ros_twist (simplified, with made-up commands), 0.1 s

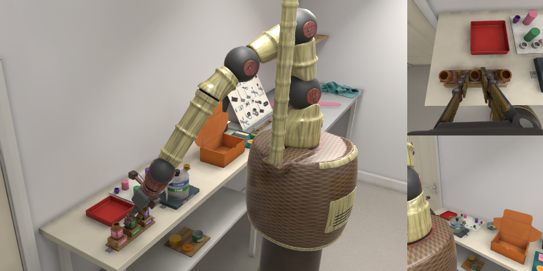R 310 546 68, 49 16 -86, 31 -95 0, 29. Base. Camera -750 1131 913, 69 -60 -40, -65 -76 1

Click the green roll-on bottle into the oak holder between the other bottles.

twist: {linear: {x: 0.000, y: 0.000, z: 0.000}, angular: {x: 0.00, y: 0.00, z: 0.00}}
gripper: {position: 0.042}
cmd_vel: {linear: {x: 0.000, y: 0.000}, angular: {z: 0.00}}
